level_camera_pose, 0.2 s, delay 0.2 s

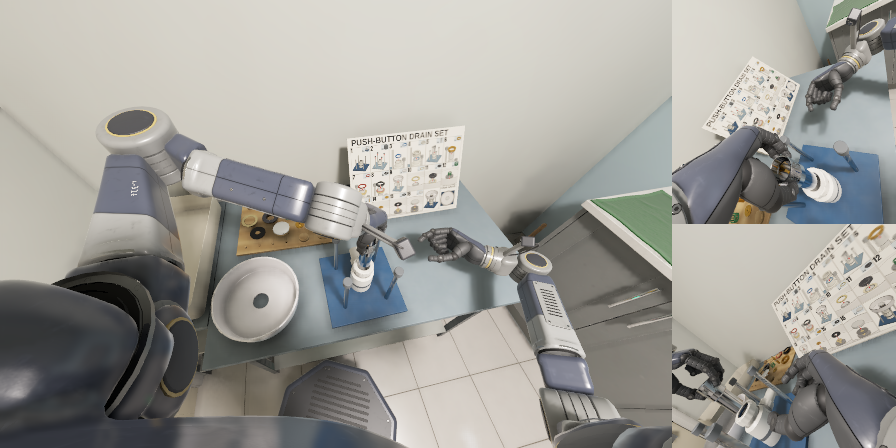R 246 514 322, -97 14 -21, -21 0 98, 28, tips 15 17 124, 15 76 125, 7 44 74, -10 40 66, -22 39 59. L 74 436 285, 0 100 0, -58 0 -82, 31, tips 15 -24 124, 24 -70 125, 6 -70 124, -10 -43 56, -22 -41 51. Base. Head 13 52. Camera 664, 0 79 62, 100 0 0
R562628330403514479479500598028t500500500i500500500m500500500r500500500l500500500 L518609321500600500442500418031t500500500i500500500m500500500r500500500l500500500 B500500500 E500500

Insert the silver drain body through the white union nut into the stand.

R562628330403514479479500598027t500500501 L518611321500600500442500418016t501481495i499509498m500507498l501501501
